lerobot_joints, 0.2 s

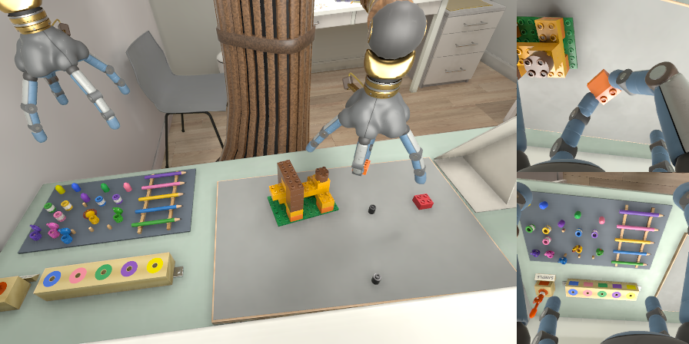R joints 35 43 -88 100 43 -98 -30, 585 -39 269, 0 0 -100, 0 100 0, 195, tips 0 -110 179, 109 0 179, 0 109 179, -109 0 179. L joints -33 -29 59 108 25 -92 -17, 314 546 143, 0 -1 -100, -100 -9 0, 25, tips 0 23 178, 124 0 174, 0 -21 178, -121 0 175. Torso joints 612. Base. Camera 807 642 595, -55 -45 -71, -56 82 -9
{"right_j1.pos": 35.4, "right_j2.pos": 42.8, "right_j3.pos": -88.2, "right_j4.pos": 99.9, "right_j5.pos": 43.3, "right_j6.pos": -98.5, "right_j7.pos": -29.9, "right_grip.pos": 100, "right_thumb_x.pos": 0.0, "right_thumb_y.pos": -109.6, "right_thumb_z.pos": 178.9, "right_index_x.pos": 109.4, "right_index_y.pos": 0.0, "right_index_z.pos": 179.0, "right_middle_x.pos": 0.0, "right_middle_y.pos": 109.4, "right_middle_z.pos": 179.0, "right_ring_x.pos": -109.4, "right_ring_y.pos": 0.0, "right_ring_z.pos": 179.0, "left_j1.pos": -32.7, "left_j2.pos": -29.0, "left_j3.pos": 58.9, "left_j4.pos": 108.4, "left_j5.pos": 24.9, "left_j6.pos": -92.2, "left_j7.pos": -16.6, "left_grip.pos": 13, "left_thumb_x.pos": 0.0, "left_thumb_y.pos": 23.4, "left_thumb_z.pos": 177.6, "left_index_x.pos": 123.9, "left_index_y.pos": 0.0, "left_index_z.pos": 173.9, "left_middle_x.pos": 0.0, "left_middle_y.pos": -20.9, "left_middle_z.pos": 178.0, "left_ring_x.pos": -121.0, "left_ring_y.pos": 0.0, "left_ring_z.pos": 174.6, "t1.pos": 611.8, "forward.pos": 0.0, "left.pos": 0.0, "turn_left.pos": 0.0}

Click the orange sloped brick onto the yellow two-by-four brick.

{"right_j1.pos": 35.4, "right_j2.pos": 42.8, "right_j3.pos": -88.2, "right_j4.pos": 100.0, "right_j5.pos": 43.3, "right_j6.pos": -98.5, "right_j7.pos": -29.9, "right_grip.pos": 100, "right_thumb_x.pos": 0.0, "right_thumb_y.pos": -109.6, "right_thumb_z.pos": 178.9, "right_index_x.pos": 109.4, "right_index_y.pos": 0.0, "right_index_z.pos": 179.0, "right_middle_x.pos": 0.0, "right_middle_y.pos": 109.4, "right_middle_z.pos": 179.0, "right_ring_x.pos": -109.4, "right_ring_y.pos": 0.0, "right_ring_z.pos": 179.0, "left_j1.pos": -31.2, "left_j2.pos": -24.9, "left_j3.pos": 56.9, "left_j4.pos": 110.9, "left_j5.pos": 20.9, "left_j6.pos": -96.1, "left_j7.pos": -6.9, "left_grip.pos": 5, "left_thumb_x.pos": 0.0, "left_thumb_y.pos": -0.5, "left_thumb_z.pos": 162.4, "left_index_x.pos": 122.9, "left_index_y.pos": 0.0, "left_index_z.pos": 174.5, "left_middle_x.pos": 0.0, "left_middle_y.pos": 13.7, "left_middle_z.pos": 153.8, "left_ring_x.pos": -116.3, "left_ring_y.pos": 0.0, "left_ring_z.pos": 176.8, "t1.pos": 611.8, "forward.pos": 0.0, "left.pos": -0.1, "turn_left.pos": 0.0}
